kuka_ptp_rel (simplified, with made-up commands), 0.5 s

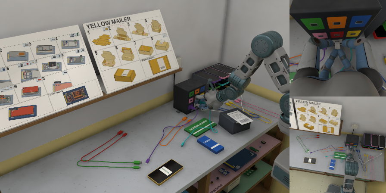R joints -1 -12 33 130 7 -33 143, 711 88 59, 77 9 -64, -36 -76 -54, 22, tips 0 -31 158, 31 0 157, 0 10 156, -9 0 156. Torso joints 578. Base. Camera -368 1014 854, 78 -41 -47, -47 -88 -1

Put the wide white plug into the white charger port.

PTP_REL {A1 -0.05, A2 0.22, A3 0.93, A4 -2.41, A5 -0.26, A6 1.51, A7 -0.40}
GRIP(6.1)
